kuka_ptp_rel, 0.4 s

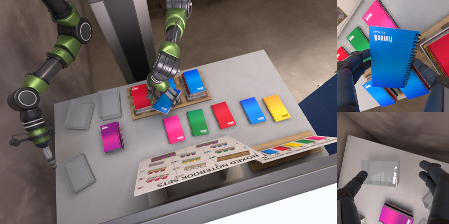R joints 32 -12 112 33 -55 111, 468 -421 160, 30 -29 -91, -91 -37 -19, 102, tips 0 -60 146, 12 59 147, -12 59 146. L joints -23 -12 114 27 -106 73, 363 77 128, 23 11 -97, -68 -69 -24, 78, tips 0 48 145, 12 -47 147, -12 -47 146. Torso joints 760. Base. Camera 755 26 881, -40 6 -91, 27 96 -6

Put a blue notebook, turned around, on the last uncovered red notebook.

R: GRIP(102.2)
L: PTP_REL {A1 -12.66, A2 -4.06, A3 0.61, A4 1.24, A5 23.58, A6 35.47}
L: GRIP(62.9)
